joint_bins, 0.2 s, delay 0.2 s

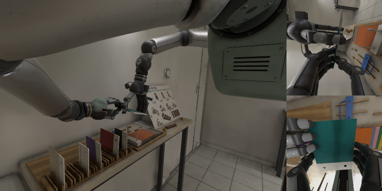R joints 106 19 -114 107 -54 9 -92, 482 9 994, 1 24 -97, 2 -97 -24, 101, tips 0 -61 145, 23 58 146, 0 58 146, -23 58 147. L joints 65 52 -98 91 0 47 58, 536 56 1008, 1 -99 -10, 0 10 -99, 0, tips 0 9 144, 23 -5 146, 0 -6 146, -23 -7 146. Torso joints 798. Base. Camera 28 496 1166, 63 -77 -14, -77 -64 5

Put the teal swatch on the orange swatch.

128 127 128 127 128 128 128 185 128 130 128 128 128 128 128 128 128 128 128 128 128 128 128 128 128 128 128 0 128 128 128 128 128 128 128 128 128 128 128 128 128 128 128 128
